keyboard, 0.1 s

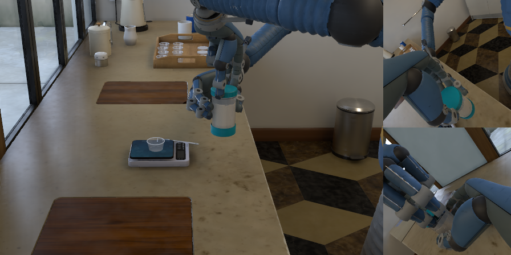R 90 554 1456, 23 27 -93, -97 0 -24, 63, tips 27 28 198, 42 116 200, 11 117 200, -19 69 90. L 99 482 1454, -4 100 0, -34 -1 -94, 68, tips 27 -20 198, 42 -113 200, 11 -114 200, -19 -69 90. Camera 717, 0 39 92, 100 0 0

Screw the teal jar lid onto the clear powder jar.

R> r1 s1 q1 x15 L> d1 e6 x15
